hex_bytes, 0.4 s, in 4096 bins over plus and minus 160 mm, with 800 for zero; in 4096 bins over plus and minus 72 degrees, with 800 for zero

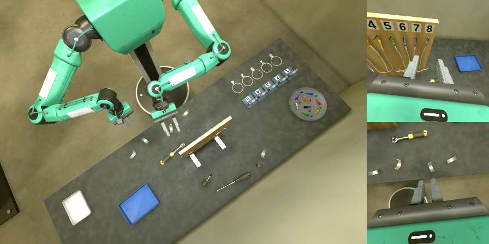R -349 888 201, 15 94 -31, -77 -9 -63, 16. L -109 804 142, 34 52 -78, -92 -1 -40, 41. Base. Camera 1183, -7 97 22, 100 8 0

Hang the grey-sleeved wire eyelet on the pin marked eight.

800800800800800800DBA7547395198008008008C8800800800
